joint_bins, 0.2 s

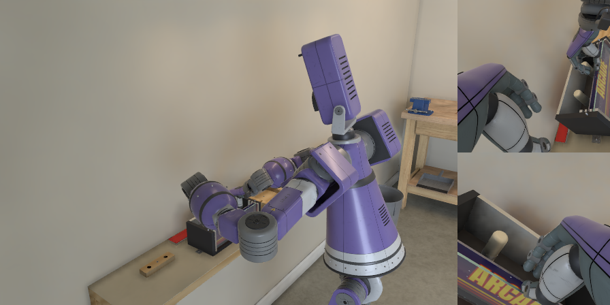R joints 69 16 -85 107 13 -92 86, 445 54 116, 16 1 -99, 99 0 16, 11, tips 15 34 123, 24 61 125, 6 60 125, -10 40 65. L joints 138 102 -126 121 109 -43 -45, 388 313 273, 36 -11 -93, -56 77 -31, 36, tips 16 -22 124, 23 -72 125, 6 -73 126, -10 -40 66. Torso joints 528. Base. Camera -498 1185 941, 60 -71 -36, -77 -64 -3

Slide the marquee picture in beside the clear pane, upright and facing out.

130 128 131 132 131 124 126 70 128 126 128 128 128 128 128 128 128 128 128 129 128 128 128 128 128 128 128 95 128 128 128 128 128 128 128 128 128 128 128 128 128 128 128 128
